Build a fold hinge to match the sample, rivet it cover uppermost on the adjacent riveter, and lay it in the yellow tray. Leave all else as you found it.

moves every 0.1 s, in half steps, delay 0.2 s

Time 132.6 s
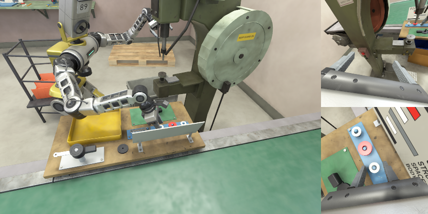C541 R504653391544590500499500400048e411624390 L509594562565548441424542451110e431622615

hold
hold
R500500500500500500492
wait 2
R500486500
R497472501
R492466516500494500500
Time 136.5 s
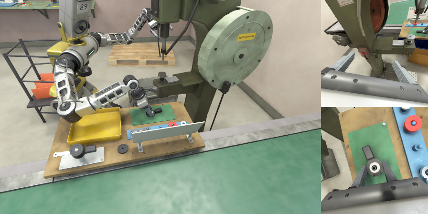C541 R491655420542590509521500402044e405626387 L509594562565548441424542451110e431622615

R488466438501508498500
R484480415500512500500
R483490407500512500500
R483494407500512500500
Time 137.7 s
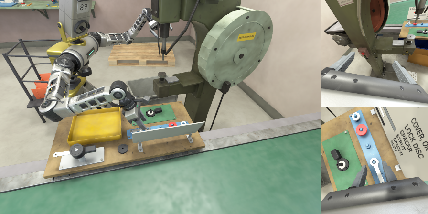C541 R485644387544590504507501400044e393619381 L509594562565548441424542451110e431622615

R516532504
R518538502
R515532501
R509518499
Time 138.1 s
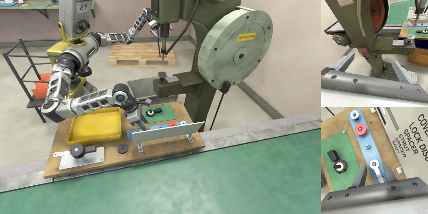C541 R487649387544590504507501400044e394620381 L509594562565548441424542451110e431622615

R504508499
R502502501
hold
R500498500500502500477
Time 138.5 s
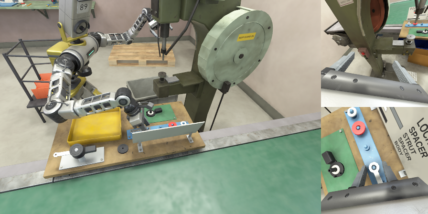C541 R488653387544590504507501400044e395622382 L509594562565548441424542451110e431622615

hold
hold
hold
hold
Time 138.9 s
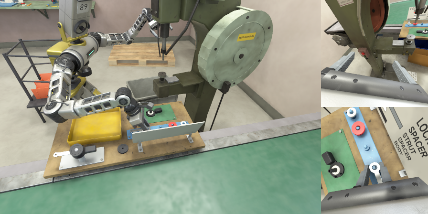C541 R489652387544590503506501400028e395622382 L509594562565548441424542451110e431622615

hold
R500486500498498499490
R501472504
R501468522500494500500
R503474544500492500500
R506484572500490500500
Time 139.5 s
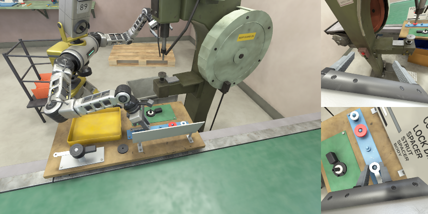C541 R489648388544590503507500400028e396621382 L509594562565548441424542451110e431622615

R506496594500488500500
R505504602500486500500
R507504596500488500500
R505502574500490500500
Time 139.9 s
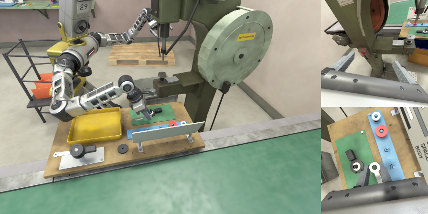C541 R490646405544590507516500401028e400622384 L509594562565548441424542451110e431622615

R503502550
R501504526502496501500
R501506509
hold
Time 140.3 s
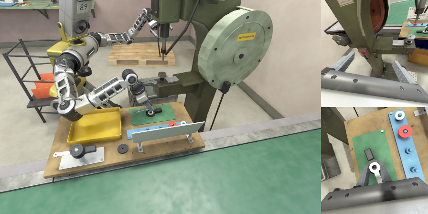C541 R491647420543590509522499402028e406624387 L509594562565548441424542451110e431622615

R500502500
R500502500
hold
hold
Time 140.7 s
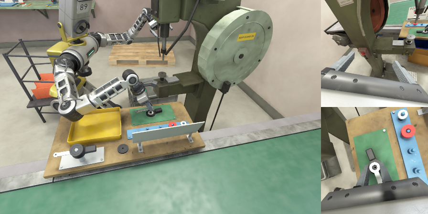C541 R491647420543590510523500403028e406625387 L509594562565548441424542451110e431622615

hold
R499510497500502500500
R499522497
R498528499
R497526501
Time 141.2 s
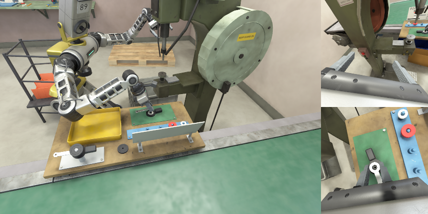C541 R491648420543590510522500402028e406625387 L509594562565548441424542451110e431622615

R500518500
R500508500500500500516
R500502500
hold
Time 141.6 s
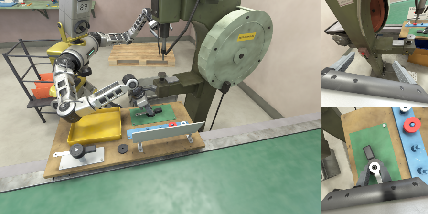C541 R491654420543590510522500402028e404627387 L509594562565548441424542451110e431622615

hold
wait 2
R500480500
R505462498500502500500
R528462487499510497500
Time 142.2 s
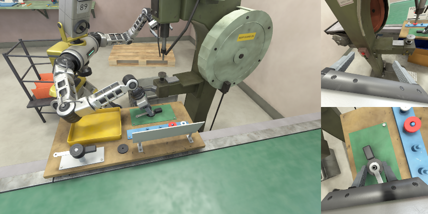C541 R491654420543590510522500402044e404627387 L509594562565548441424542451110e431622615

R555472473499518496500
R574484461500524494500
R582492456500528494500
R585498454500528494500
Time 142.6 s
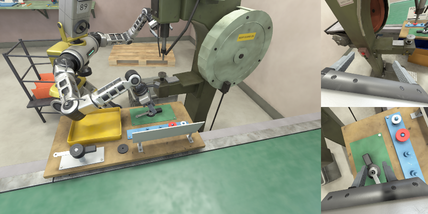C541 R497647417545589506515500401044e410625389 L509594562565548441424542451110e431622615

R585498454498528493500
R580498455498528493500
R573498458498526493500
R556500469498520493500
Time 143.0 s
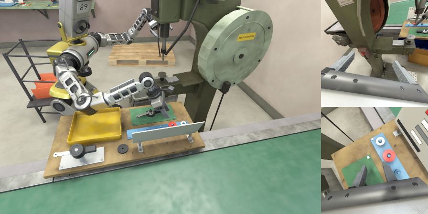C541 R515645407549587497494500400044e422623397 L509594562565548441424542451110e431622615

R537500480498514495500
R519498488
R508498496
hold
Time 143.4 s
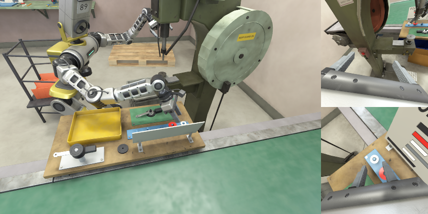C541 R527645400551585488479500402044e430620406 L509594562565548441424542451110e431622615

hold
R509516499
R520532497
R522536497
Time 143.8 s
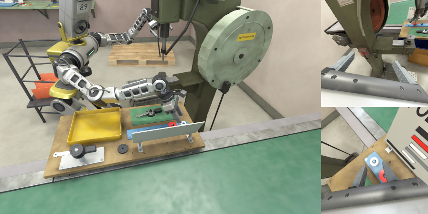C541 R528645400552585488478499402044e431619406 L509594562565548441424542451110e431622615

R520530499
R511518498
R504506499
R500500500
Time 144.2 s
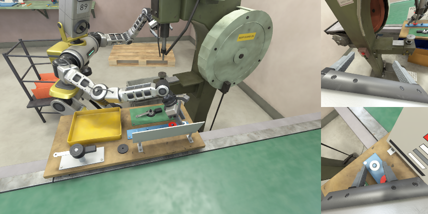C541 R532652399551585488478499402044e434620411 L509594562565548441424542451110e431622615

R500500500500500500479
hold
R500500500
hold
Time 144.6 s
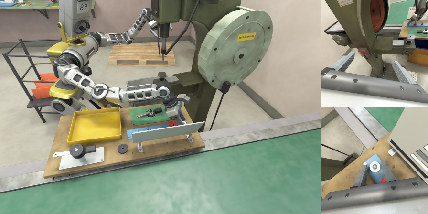C541 R533653399552585488478499402029e434620411 L509594562565548441424542451110e431622615

R500500500500500500492
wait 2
R500488500502500501500
R497474501
R491468507500494500500
R479470511500488500500
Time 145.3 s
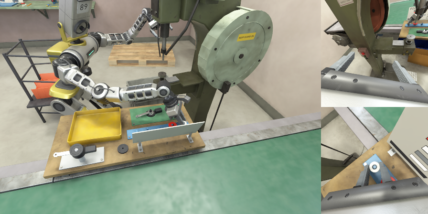C541 R533651399551585489478500402028e434619412 L509594562565548441424542451110e431622615

R454482521502482501500
R430494534502476501500
R417502540500474500500
R414504543500474500500
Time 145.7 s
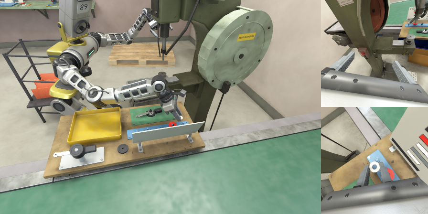C541 R526646403552585494488500401028e430620406 L509594562565548441424542451110e431622615

R411504544502474501500
R412504542502474501500
R417504540501474503500
R424504538501476503500
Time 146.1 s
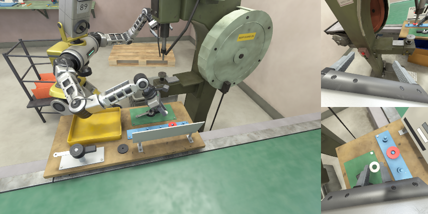C541 R507646412553585504508500400028e415625392 L509594562565548441424542451110e431622615

R442502530502482501500
R461502520502488501500
R481504510
R495506502
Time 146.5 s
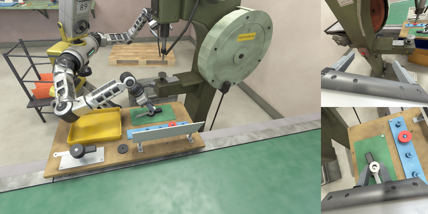C541 R492647419552585512523500403028e403625386 L509594562565548441424542451110e431622615

hold
hold
R500502500
hold
hold
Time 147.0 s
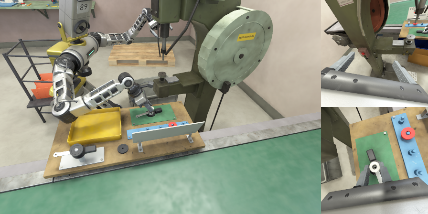C541 R491648420551585513524501403028e401625385 L509594562565548441424542451110e431622615

hold
R501508498
R499514497498498499500
R498518499
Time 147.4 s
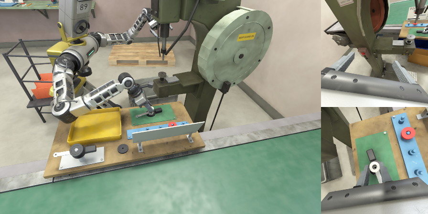C541 R491648420551585513524501403028e401625385 L509594562565548441424542451110e431622615

R498518499
R500512500
R500506500500500500528
hold
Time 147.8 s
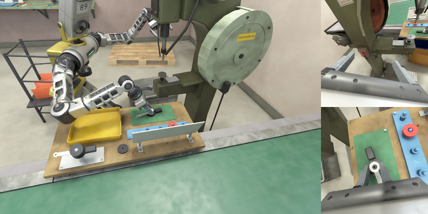C541 R490652420551585513525500403028e399626384 L509594562565548441424542451110e431622615

hold
hold
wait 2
R503480499
R507462494499504502500
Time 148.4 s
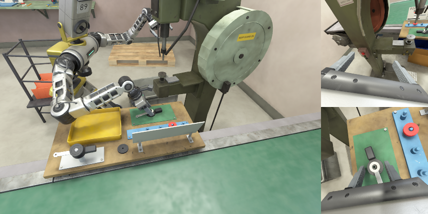C541 R490652420551585513525500403056e399626384 L509594562565548441424542451110e431622615

R520468480501514504500
R539482463501524504500
R549492452501530504500
R553494449501532504500
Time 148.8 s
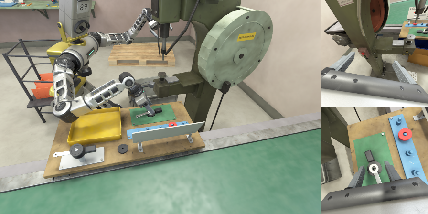C541 R493647418551586511521500402056e403625385 L509594562565548441424542451110e431622615

R553496447499532504500
R553496447498532506500
R552496451499532504500
R546498455499528504500
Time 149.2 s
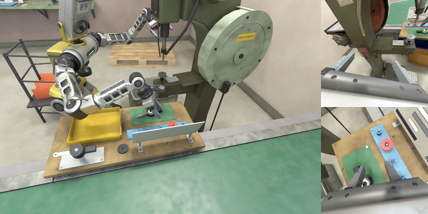C541 R504645407549587499497501400056e412624391 L509594562565548441424542451110e431622615

R535498464499522502500
R523498477499514502500
R513498488500508500500
hold
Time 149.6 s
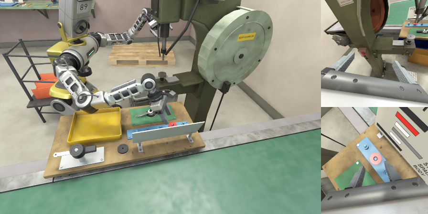C541 R513645397544589490477500403056e422621397 L509594562565548441424542451110e431622615

hold
hold
R509516499
R517532495
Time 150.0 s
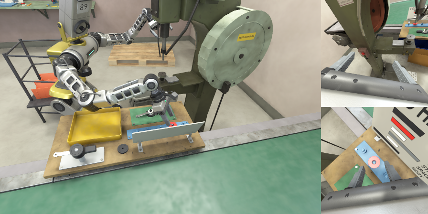C541 R515644396544589488473500404056e424620399 L509594562565548441424542451110e431622615

R518538496
R516532497
R509520499
hold
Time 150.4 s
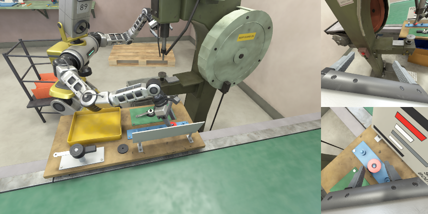C541 R518651395544589488473500404056e425622400 L509594562565548441424542451110e431622615

R500500500
R501500498500500500478
hold
hold
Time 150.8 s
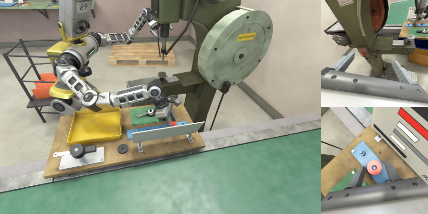C541 R519652395544589488473500404056e426623401 L509594562565548441424542451110e431622615

hold
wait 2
R499486502498500499490
R499474504498498499500
R492468510500492500500
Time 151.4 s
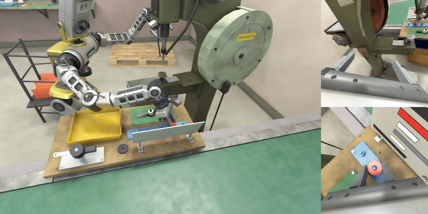C541 R519652395544589488473500404040e426623401 L509594562565548441424542451110e431622615

R480470518500486500500
R459482536500482500500
R438496554500480500500
R429502561502478501500
